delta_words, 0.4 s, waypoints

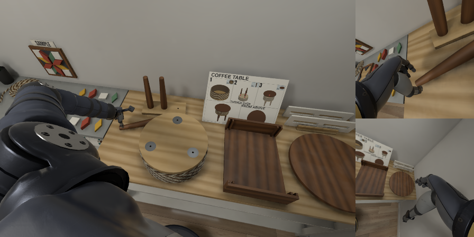R 478 189 54, 0 100 0, 60 0 80, 96, tips 15 -12 123, 21 106 124, 4 106 125, -13 107 122, -28 104 102. L -317 770 586, 2 100 -6, 20 -6 -98, 30, tips 15 -16 125, 15 -77 126, 6 -44 74, -10 -41 66, -21 -39 60. Base. Head 37 52. Camera 1639, 0 78 62, 100 0 0

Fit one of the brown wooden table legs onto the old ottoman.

R near 1t500500500 L down 5 tipaway 1 ccw 1 close 2t500497500i500502500m500500500r500500500l500500500 B500500500 E500500
